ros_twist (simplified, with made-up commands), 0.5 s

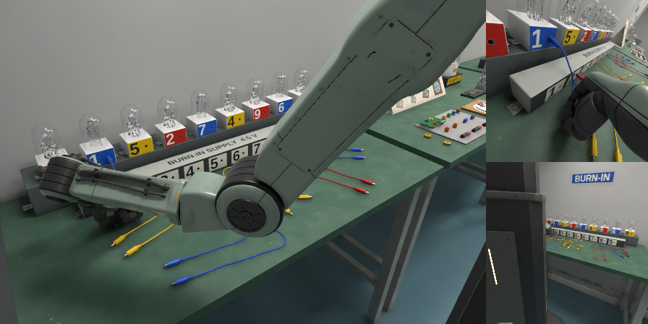R 676 -53 -1, 26 -5 -97, -20 -98 -1, 0, tips 22 48 130, 25 62 131, 8 52 89, -13 49 80. Base. Camera 136 427 554, 34 -79 -51, -92 -39 0

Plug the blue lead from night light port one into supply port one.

twist: {linear: {x: -0.026, y: 0.007, z: 0.000}, angular: {x: 0.00, y: -0.02, z: -0.23}}
gripper: {position: 0.000}
thumb: {thumb_x: 0.004, thumb_y: 0.024, thumb_z: -0.018}
index: {index_x: 0.005, index_y: -0.023, index_z: -0.018}
middle: {middle_x: 0.000, middle_y: -0.001, middle_z: -0.007}
ring: {ring_x: 0.000, ring_y: 0.001, ring_z: -0.006}
cmd_vel: {linear: {x: 0.000, y: 0.000}, angular: {z: 0.000}}
